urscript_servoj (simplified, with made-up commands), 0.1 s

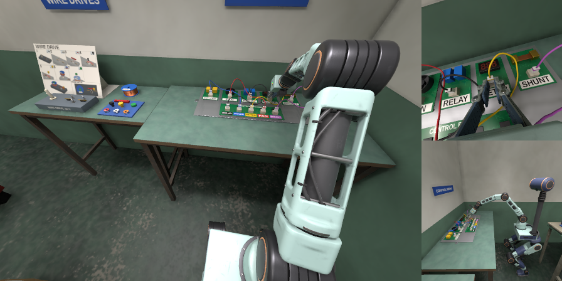R joints 6 37 -4 78 21 24 -26, 791 -86 880, 69 0 -73, 2 -100 2, 15. Torso joints 151. Base. Camera -2 148 1287, 68 11 -73, 16 -99 0
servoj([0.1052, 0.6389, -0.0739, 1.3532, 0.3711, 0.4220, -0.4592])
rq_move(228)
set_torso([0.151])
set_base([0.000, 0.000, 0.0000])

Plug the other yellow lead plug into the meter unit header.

servoj([0.1062, 0.6522, -0.0755, 1.3434, 0.3701, 0.4383, -0.4547])
rq_move(241)
